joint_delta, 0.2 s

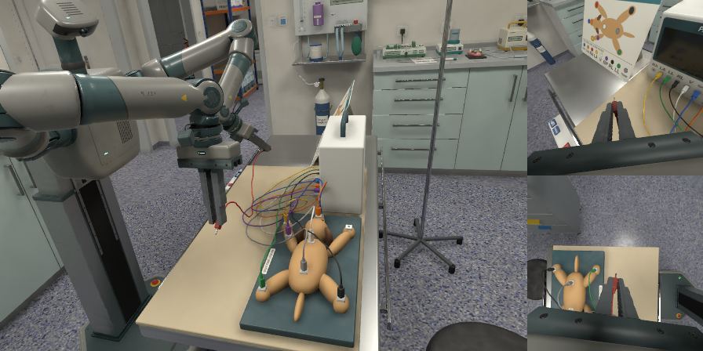R joints 119 43 -118 108 101 -84 -24, 585 -291 228, 3 -16 -99, -99 12 -5, 11. L joints 113 32 -136 138 62 -95 -20, 514 322 138, 42 57 -71, 80 -60 0, 11. Torso joints 685. Base. Camera 899 -872 641, -29 85 -44, 96 27 -10

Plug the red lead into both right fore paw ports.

R457469538404530558463489 L496553511489418520377489 B500500500
